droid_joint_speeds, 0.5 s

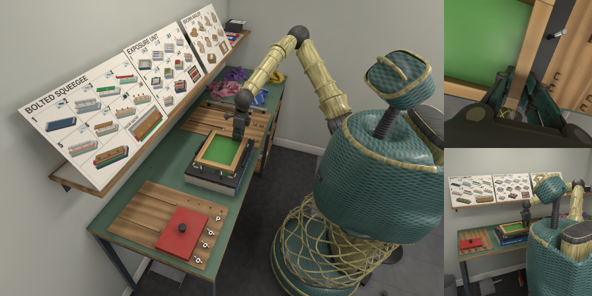R joints 146 47 39 127 -66 -67 75, 579 -230 131, 4 -3 -100, -27 -96 1, 25. Torso joints 493. Camera 602 747 937, 5 -74 -68, -100 -8 2

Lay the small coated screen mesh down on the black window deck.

[0.00, 0.01, -0.01, 0.01, -0.02, 0.02, 0.00, 1.00, 0.000]
